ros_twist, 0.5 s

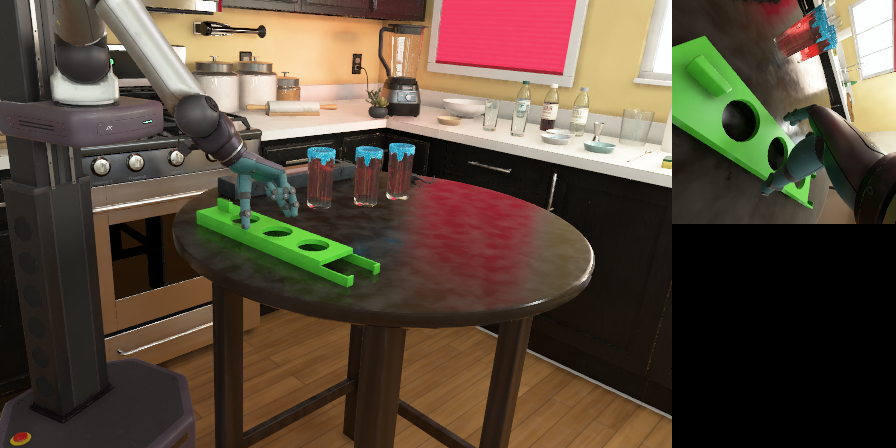R 581 -55 956, 37 -11 -92, 28 96 0, 96, tips 15 -12 123, 23 106 124, 6 106 125, -10 40 66, -21 39 60. Base. Camera 1111 -949 1308, -37 87 -33, 91 41 6

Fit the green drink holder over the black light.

twist: {linear: {x: 0.000, y: 0.000, z: -0.030}, angular: {x: 0.00, y: 0.00, z: 0.00}}
gripper: {position: 0.096}
thumb: {thumb_x: 0.000, thumb_y: 0.000, thumb_z: 0.000}
index: {index_x: 0.000, index_y: 0.000, index_z: 0.000}
middle: {middle_x: 0.000, middle_y: 0.000, middle_z: 0.000}
ring: {ring_x: 0.000, ring_y: 0.000, ring_z: 0.000}
little: {little_x: 0.000, little_y: 0.000, little_z: 0.000}
cmd_vel: {linear: {x: 0.000, y: 0.000}, angular: {z: 0.000}}
